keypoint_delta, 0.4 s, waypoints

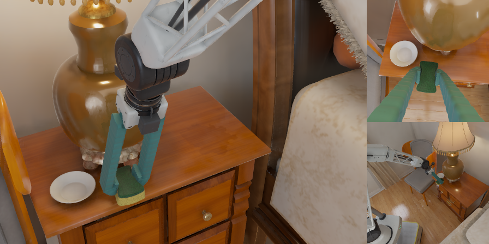R -126 718 757, -20 93 31, 89 4 45, 45. Camera 799, 1 59 81, 100 -1 0

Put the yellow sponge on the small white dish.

R404495497508500510503498499
